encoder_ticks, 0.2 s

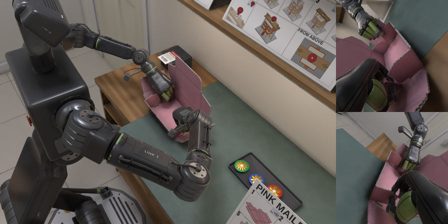R joints 61 47 -84 99 102 -39 -57, 438 -81 851, 12 19 -97, 1 98 19, 0, tips 17 37 105, 19 51 108, 7 43 66, -10 41 58, -21 41 53. L joints 53 47 -76 94 92 -35 -66, 489 113 825, 35 -12 -93, 0 99 -13, 0, tips 15 -36 106, 19 -50 108, 7 -46 60, -10 -42 56, -22 -42 50. Torso joints 442. Base. Camera -70 -857 1893, 35 60 -72, 86 -51 -1
2740,2582,1096,3177,3209,1605,1401,0,17,37,105,19,51,108,7,43,66,-10,41,58,-21,41,53,2654,2581,1182,3119,3099,1645,1302,0,15,-36,106,19,-50,108,7,-46,60,-10,-42,56,-22,-42,50,442,0,0,2048

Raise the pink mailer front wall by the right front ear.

2709,2570,1108,3149,3196,1655,1351,1,20,53,96,23,36,96,7,43,63,-10,41,57,-21,41,51,2647,2572,1183,3098,3120,1638,1280,0,20,-50,99,22,-37,98,6,-45,63,-10,-42,57,-21,-41,51,441,0,0,2048
